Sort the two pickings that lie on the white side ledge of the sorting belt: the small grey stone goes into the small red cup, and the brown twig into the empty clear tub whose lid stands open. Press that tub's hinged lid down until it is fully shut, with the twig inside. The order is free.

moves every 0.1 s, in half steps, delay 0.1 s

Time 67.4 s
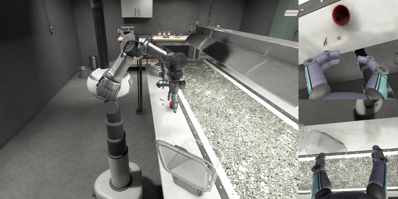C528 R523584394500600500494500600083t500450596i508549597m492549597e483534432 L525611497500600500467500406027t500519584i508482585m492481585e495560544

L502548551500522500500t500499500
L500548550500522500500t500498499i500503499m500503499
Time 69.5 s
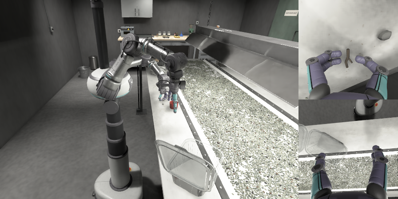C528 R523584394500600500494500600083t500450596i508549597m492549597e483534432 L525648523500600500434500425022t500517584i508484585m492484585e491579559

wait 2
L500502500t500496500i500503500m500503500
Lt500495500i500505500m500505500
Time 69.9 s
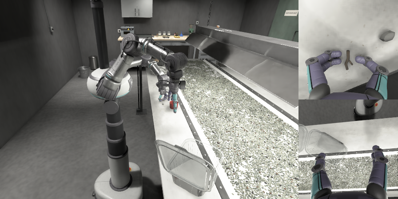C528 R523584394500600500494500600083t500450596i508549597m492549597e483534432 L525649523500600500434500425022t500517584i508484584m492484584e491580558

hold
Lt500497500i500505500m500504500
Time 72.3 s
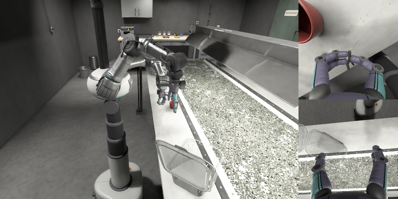C528 R523584394500600500494500600083t500450596i508549597m492549597e483534432 L520639488499600501434500425003t500509584i508495585m492494585e501575538

L494550461
L496538486
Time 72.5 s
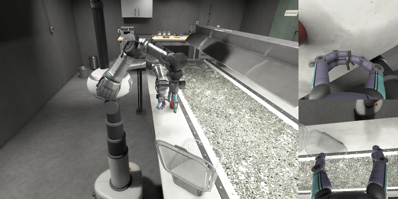C528 R523584394500600500494500600083t500450596i508549597m492549597e483534432 L519644482499600500434500425003t500509584i508495585m492494585e503578531

L499522498
hold
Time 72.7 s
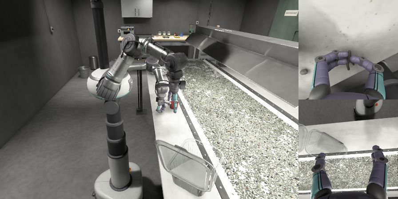C528 R523584394500600500494500600083t500450596i508549597m492549597e483534432 L519648481499600500434500425003t500509584i508495585m492494585e504581529

L498502501
hold
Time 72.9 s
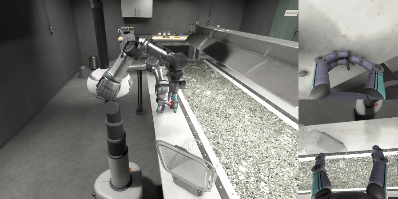C528 R523584394500600500494500600083t500450596i508549597m492549597e483534432 L519648481499600500434500425003t500509584i508495585m492494585e504581528

hold
L500498500t500497498i500503498m500503498
Lt500501500i500501500m500501500
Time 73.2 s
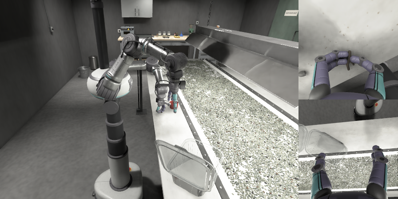C528 R523584394500600500494500600083t500450596i508549597m492549597e483534432 L519648481499600500434500425003t500509584i508495585m492494585e504581529

L500496500i500499500m500499500
L500494500t500501500
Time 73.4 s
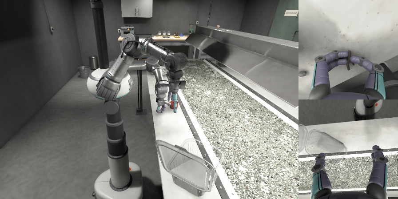C528 R523584394500600500494500600083t500450596i508549597m492549597e483534432 L519648481499600500434500425004t500509584i508495585m492494585e504581529

L500492500t500501500i500498500m500498500
L501484502500498500500t500503500i500495500m500496500
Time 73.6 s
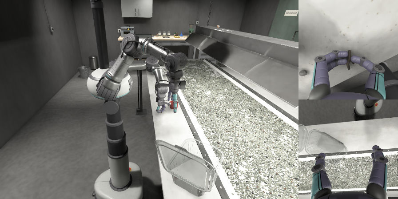C528 R523584394500600500494500600083t500450596i508549597m492549597e483534432 L519648481499600500434500425005t500510584i508494585m492493585e504581529

L503468512500488500500t500506500i500492500m500493500
L504454524500476500500t500509500i500490500m500490500
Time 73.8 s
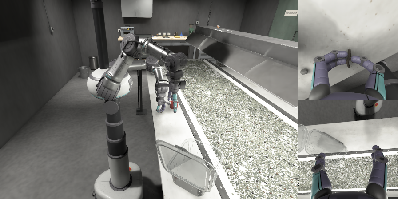C528 R523584394500600500494500600083t500450596i508549597m492549597e483534432 L519646481499600500434500425008t500511584i508493585m492492585e504580529

L507460543500460500500t500509501i500490500m500490500
L512472558500446500500t500505501
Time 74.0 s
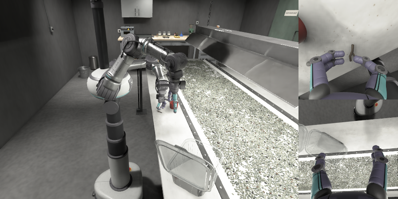C528 R523584394500600500494500600083t500450596i508549597m492549597e483534432 L519642483499600500441500419017t500515584i508487585m492487585e503577532

L513482566500440500500t500502500
L513486566499438498500
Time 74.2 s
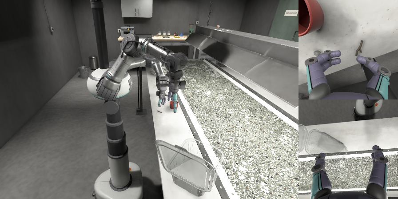C528 R523584394500600500494500600083t500450596i508549597m492549597e483534432 L521638489499600500457500409027t500520585i508482585m492482585e502574537

L513488562500440500500
L512490558500444500500
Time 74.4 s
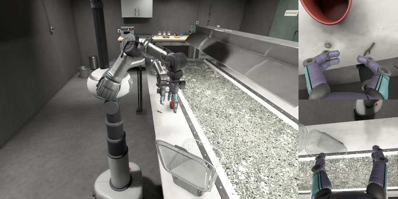C528 R523584394500600500494500600083t500450596i508549597m492549597e483534432 L522637497500600499479499402029t500520584i508481585m492480585e499573543

L510492548500454500500
L508494534502468499500
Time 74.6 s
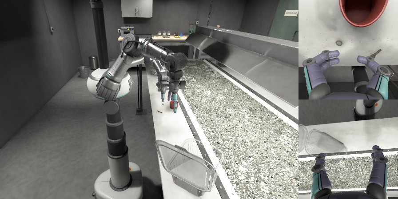C528 R523584394500600500494500600083t500450596i508549597m492549597e483534432 L523636503500600499500499400029t500520584i508480585m492480585e497572547

L504496516502484499500
hold
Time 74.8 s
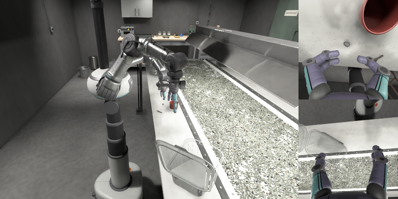C528 R523584394500600500494500600083t500450596i508549597m492549597e483534432 L524635507500600500513500401029t500520584i508480585m492480585e496572550

hold
L500520500
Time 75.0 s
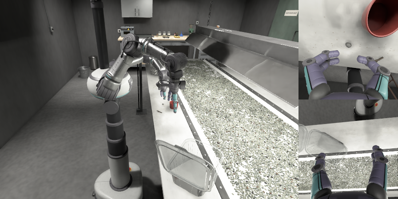C528 R523584394500600500494500600083t500450596i508549597m492549597e483534432 L525635507500600500515500401029t500520584i508480585m492480585e495571550

L500542500
L500554500
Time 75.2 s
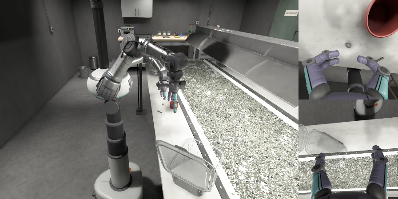C528 R523584394500600500494500600083t500450596i508549597m492549597e483534432 L525637507500600500515500401029t500520584i508480585m492480585e496572550

L500556500
L500544500500500500500
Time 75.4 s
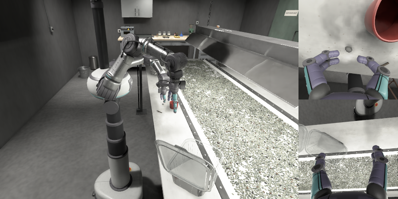C528 R523584394500600500494500600083t500450596i508549597m492549597e483534432 L525642507500600500515500401029t500520584i508480585m492480585e497575549

L500528500
L499512498
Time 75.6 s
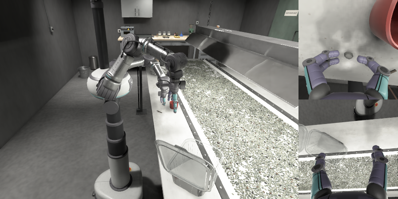C528 R523584394500600500494500600083t500450596i508549597m492549597e483534432 L525648507500600500515500401029t500520584i508480585m492480585e498578548

hold
hold
